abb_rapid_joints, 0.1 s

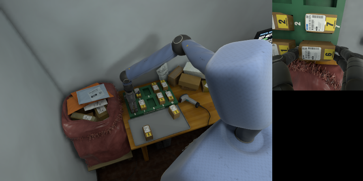R joints 85 11 -121 77 -59 2 -8, 814 3 833, 0 0 -100, -97 24 0, 99, tips 0 -64 176, 15 57 178, -15 57 178. Torso joints 876. Base. Camera 11 277 2034, 59 -24 -77, -50 -86 -11
MoveAbsJ [85.3,11.0,-120.5,76.6,-58.6,2.2,-8.3], vmax, fine, tool0;
g_MoveTo 99.1;
Set_thumb [0.0,-64.4,176.2];
Set_index [15.2,57.2,178.1];
Set_middle [-15.2,57.2,178.1];
Set_torso [875.6];
Set_base [0.0,0.0,0.0];

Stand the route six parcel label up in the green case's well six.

MoveAbsJ [85.3,10.9,-120.5,76.6,-58.5,2.0,-8.3], vmax, fine, tool0;
g_MoveTo 83.1;
Set_thumb [0.0,-59.4,176.7];
Set_index [15.2,52.7,178.1];
Set_middle [-15.2,52.7,178.1];
